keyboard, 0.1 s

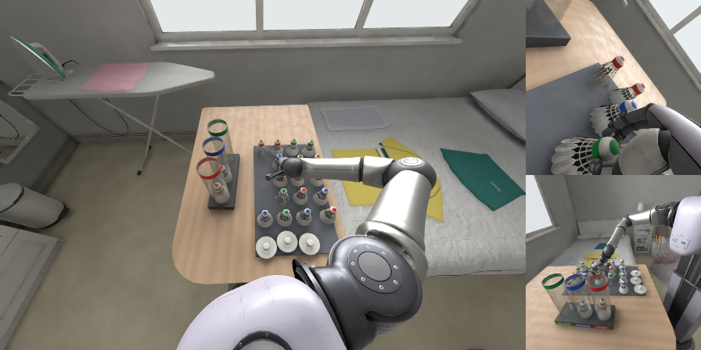R 81 653 428, -1 100 0, -7 0 100, 25, tips 13 19 104, 20 57 105, 5 57 105, -9 34 55. Base. Head -21 57. Camera 735, 0 84 54, 100 0 0

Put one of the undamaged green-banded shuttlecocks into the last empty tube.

> x7 index 0 -1 0
